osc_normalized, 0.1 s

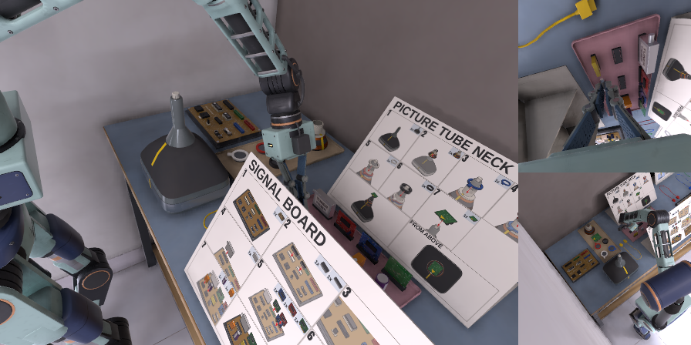R 559 -238 91, 1 -43 -91, 100 2 0, 5. Base. Camera 181 -629 624, 43 64 -64, 86 -51 6

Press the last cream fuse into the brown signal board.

[-0.001, 0.175, 0.005, 0.000, 0.000, 0.000, 1.00, 0.000, 0.000, 0.000]
